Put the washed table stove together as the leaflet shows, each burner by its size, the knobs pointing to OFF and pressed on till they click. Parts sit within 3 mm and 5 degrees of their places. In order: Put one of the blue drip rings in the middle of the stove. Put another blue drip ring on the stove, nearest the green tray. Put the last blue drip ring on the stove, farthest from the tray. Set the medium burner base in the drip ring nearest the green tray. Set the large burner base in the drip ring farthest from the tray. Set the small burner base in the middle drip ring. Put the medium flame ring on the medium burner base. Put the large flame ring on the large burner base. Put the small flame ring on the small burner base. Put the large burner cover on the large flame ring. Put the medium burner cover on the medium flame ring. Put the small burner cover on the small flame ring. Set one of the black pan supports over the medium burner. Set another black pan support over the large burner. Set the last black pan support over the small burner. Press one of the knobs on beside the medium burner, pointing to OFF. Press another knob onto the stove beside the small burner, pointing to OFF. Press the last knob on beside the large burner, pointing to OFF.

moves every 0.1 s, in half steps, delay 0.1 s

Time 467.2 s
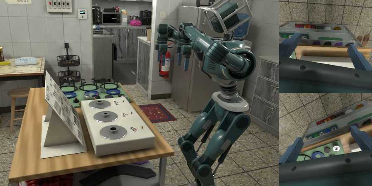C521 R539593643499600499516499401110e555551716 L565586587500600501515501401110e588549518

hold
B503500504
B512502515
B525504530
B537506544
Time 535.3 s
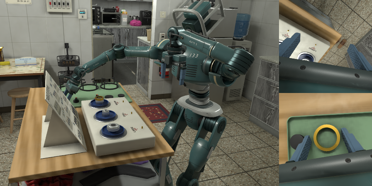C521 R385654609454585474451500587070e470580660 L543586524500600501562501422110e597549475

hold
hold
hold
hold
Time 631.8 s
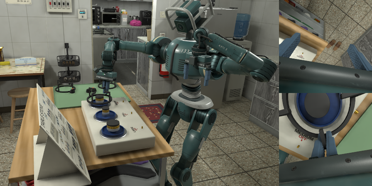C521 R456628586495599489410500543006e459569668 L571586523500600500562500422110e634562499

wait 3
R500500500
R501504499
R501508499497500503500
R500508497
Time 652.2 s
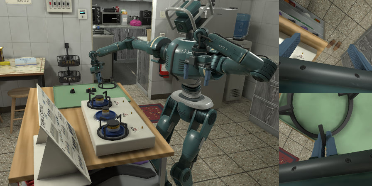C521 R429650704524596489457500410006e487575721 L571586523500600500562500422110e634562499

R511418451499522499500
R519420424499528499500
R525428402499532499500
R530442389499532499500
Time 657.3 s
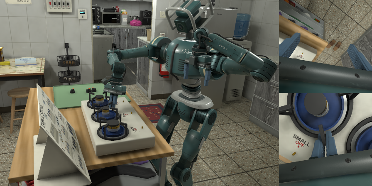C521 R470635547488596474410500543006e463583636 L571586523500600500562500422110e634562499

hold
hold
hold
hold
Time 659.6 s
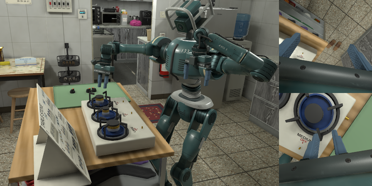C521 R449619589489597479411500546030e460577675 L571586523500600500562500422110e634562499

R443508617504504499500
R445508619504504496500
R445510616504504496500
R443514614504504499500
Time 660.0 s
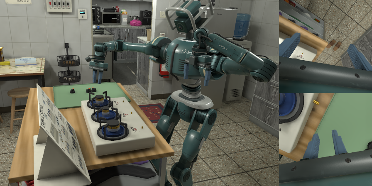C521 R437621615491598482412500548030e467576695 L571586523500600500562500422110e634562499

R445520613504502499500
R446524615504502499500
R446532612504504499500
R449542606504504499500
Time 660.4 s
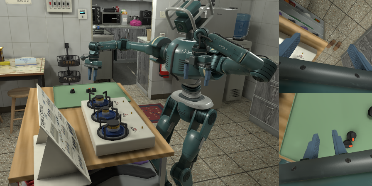C521 R425625640491598485413500550030e475576708 L571586523500600500562500422110e634562499

R458554587504502499500
R470560564503502497500
R482554536
R494542514501502501500
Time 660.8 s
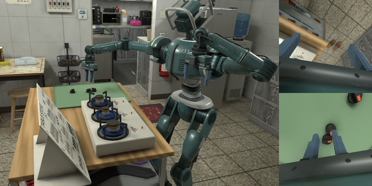C521 R415636659493599488414501552030e478577712 L571586523500600500562500422110e634562499

R500524503
hold
hold
hold
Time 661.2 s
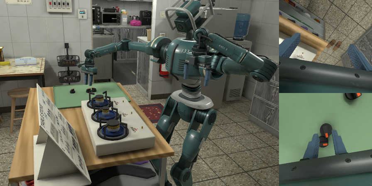C521 R415642661492599488415500552030e478577712 L571586523500600500562500422110e634562499

R500514497500498500500
R500528497
R500536500
R500534500500498500500
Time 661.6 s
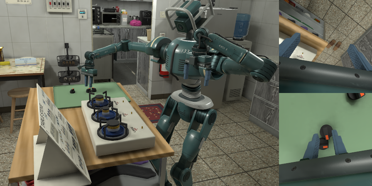C521 R414646660493599488414500552030e478578712 L571586523500600500562500422110e634562499

R501530499
R501524499
R501514501
hold
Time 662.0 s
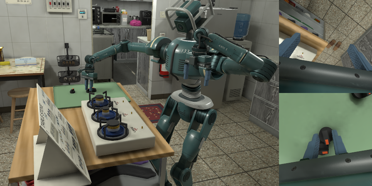C521 R415652660493599488414500551030e477579711 L571586523500600500562500422110e634562499

hold
R500502500500500500470
hold
hold
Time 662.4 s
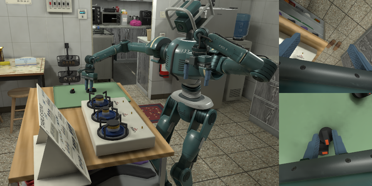C521 R415652661493599488414500551030e477579711 L571586523500600500562500422110e634562499

hold
hold
R500502500
hold
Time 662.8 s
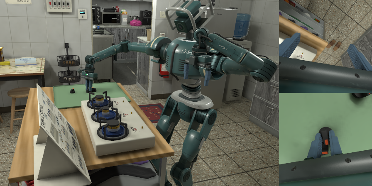C521 R415652661493599488414500551013e477579711 L571586523500600500562500422110e634562499

hold
hold
hold
R502484496500494500500
R507466487499482499500
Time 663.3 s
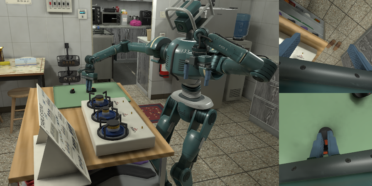C521 R415652661493599488414500550011e477579711 L571586523500600500562500422110e634562499

R522456471499466499500
R539458452500450500500
R553462436500438500500
R561468425499432499500
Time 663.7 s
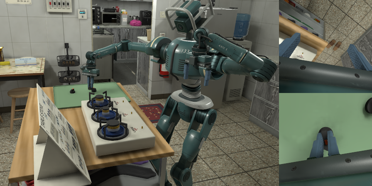C521 R421643653496599487403500523011e478578711 L571586523500600500562500422110e634562499

R566474421499430499500e481496480
R566478421500430500500
R566478421500428500500
R564478422500430497500
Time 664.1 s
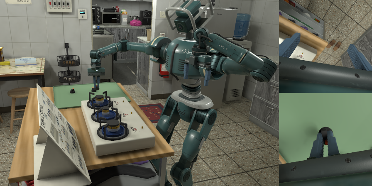C521 R435637636503599487405499470011e474578707 L571586523500600500562500422110e634562499

R564478422500430497500
R564480422499430499500
R566480424499430499500e468496440
R566478424499430499500
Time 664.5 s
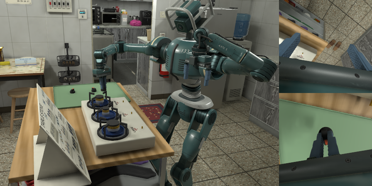C521 R449633619510599491433500426011e468579697 L571586523500600500562500422110e634562499

R564478422499430499500
R564480422499430499500
R563482424500430500500
R561486425500432500500
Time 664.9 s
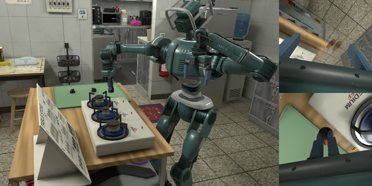C521 R464628602514599497480500402011e462578681 L571586523500600500562500422110e634562499

R556492431499438499500
R547500442499448499500
R532508461497464500500
R519514476499476501500
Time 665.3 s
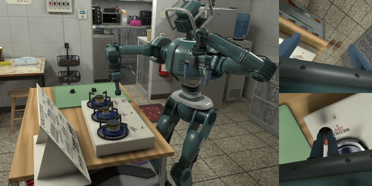C521 R475627588514599503523500403011e459579663 L571586523500600500562500422110e634562499

R510520488500484500500
R504522496500490500500
R503514500
hold
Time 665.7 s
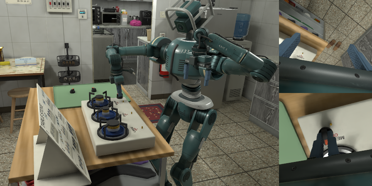C521 R477631586513599505533500406011e459581658 L571586523500600500562500422110e634562499

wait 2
R501500499
R504500496
R509500495
R509502495
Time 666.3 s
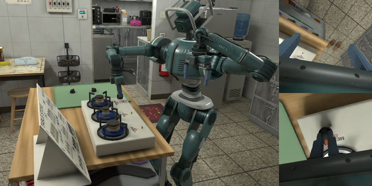C521 R478631586513599504534500406011e459581658 L571586523500600500562500422110e634562499

R510502496
R510502496
R510502496
R509502495
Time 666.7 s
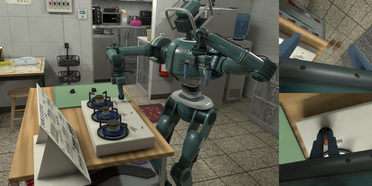C521 R480632585513599504534500406011e459581657 L571586523500600500562500422110e634562499

R509502495
R509502495
R507504496
R504508499500498500500
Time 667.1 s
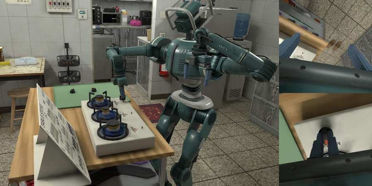C521 R482632584513599504534500406011e459582655 L571586523500600500562500422110e634562499

R503510500
R500510500
R500510500
R500510500
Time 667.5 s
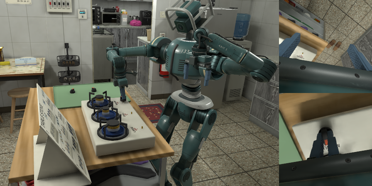C521 R482634584513599504534500406011e459583655 L571586523500600500562500422110e634562499

R500508500
R500504500
hold
hold
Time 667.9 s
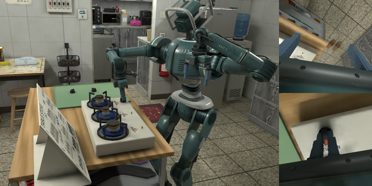C521 R482636584513599504534500406011e459583655 L571586523500600500562500422110e634562499

R500508500
R500516500
R500518500
R500524500
hold
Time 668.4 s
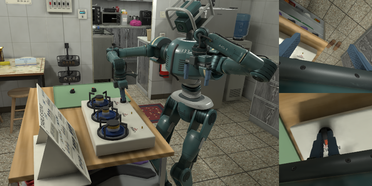C521 R482636584513599504534499406011e459584655 L571586523500600500562500422110e634562499

R497524500
hold
hold
R497516500
R497510500
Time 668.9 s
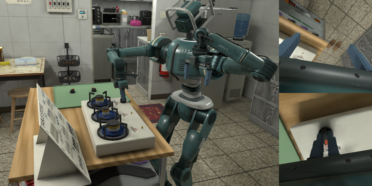C521 R482637584512599504534499406011e459584655 L571586523500600500562500422110e634562499

R499502499
R499496499e499488501
Re499488499
hold
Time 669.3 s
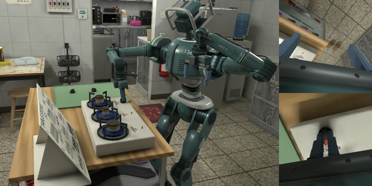C521 R482637584512599504534499406011e459583655 L571586523500600500562500422110e634562499

hold
hold
R499494499500500497518
hold
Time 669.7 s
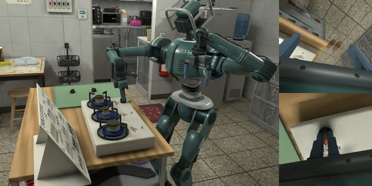C521 R482637584512599504534499406011e459582655 L571586523500600500562500422110e634562499

R499494501501500499500
R500496500
hold
hold
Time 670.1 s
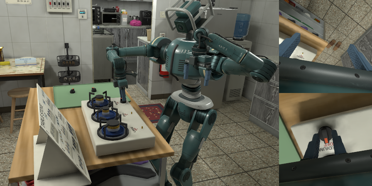C521 R482635583513599504534499406029e459582655 L571586523500600500562500422110e634562499

hold
hold
hold
R501500501
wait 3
R497482506500504500500
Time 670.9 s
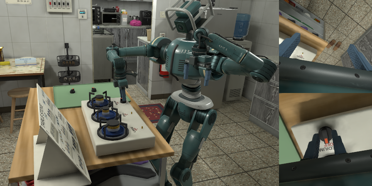C521 R482635584513599504534499406029e459582655 L571586523500600500562500422110e634562499

R491466514500508500500
R472466537499514501500
R454478562500522503500
R440490585500528503500
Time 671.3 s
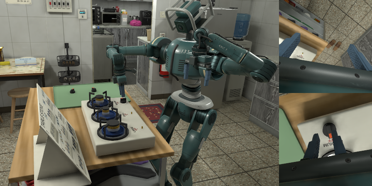C521 R480630587512599503529499404029e459580660 L571586523500600500562500422110e634562499

R432498594500532506500
R431506599500532506500
R429510600501532504500
R431512599501532504500
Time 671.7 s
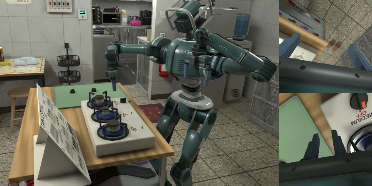C521 R465629607509600500506499400029e462579683 L571586523500600500562500422110e634562499

R429510600501534504500
R431510599501534504500
R429510600501534504500
R429510600503532506500
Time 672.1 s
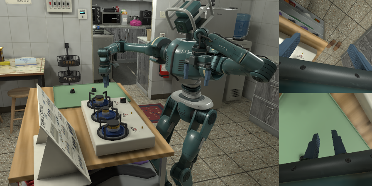C521 R450631629506600498481499402029e470578702 L571586523500600500562500422110e634562499

R429512600504532504500
R429514600504532504500
R432518597501532504500
R441526583501528504500
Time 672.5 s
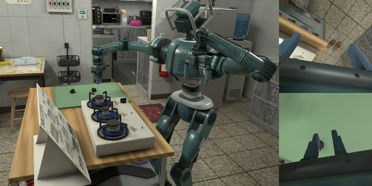C521 R435634651503600499458500409029e478577712 L571586523500600500562500422110e634562499

R454532565503524503500
R471534539503516503500
R485532519501510501500
R496520507501504501500
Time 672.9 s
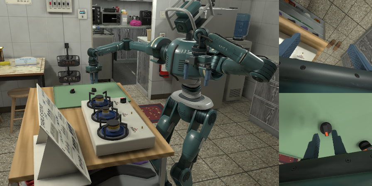C521 R424640665501600499442500418029e481577715 L571586523500600500562500422110e634562499

hold
hold
hold
hold
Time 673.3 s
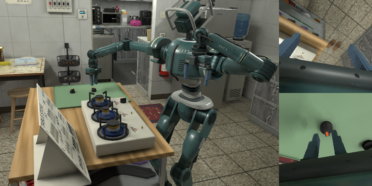C521 R424643666500600500441500419029e481577715 L571586523500600500562500422110e634562499

R499512499
R496526498
R496534498
R499534499
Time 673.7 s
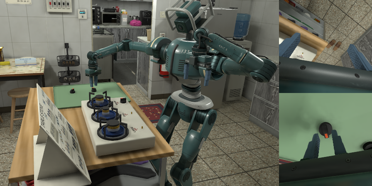C521 R423646666500600500441500419029e480578714 L571586523500600500562500422110e634562499

R500530500
R500524500e497496500
R501514501
hold
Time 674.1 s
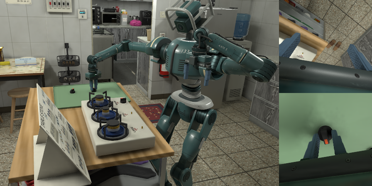C521 R423653666500600500441500419029e479578713 L571586523500600500562500422110e634562499

hold
R500502500500500500471
hold
hold
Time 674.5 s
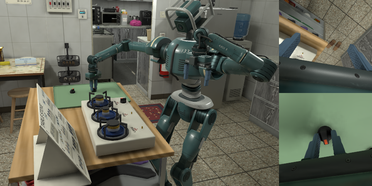C521 R423653666500600500441500419022e479578713 L571586523500600500562500422110e634562499

hold
hold
hold
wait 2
R501482499500498500500
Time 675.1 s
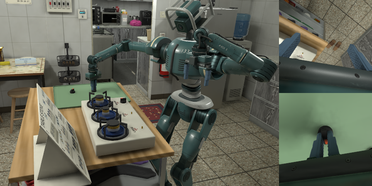C521 R423653666500600500441500419011e479578713 L571586523500600500562500422110e634562499

R504462493500494500500
R515444472500488500500
R530438450500484500500
R543442426500480500500
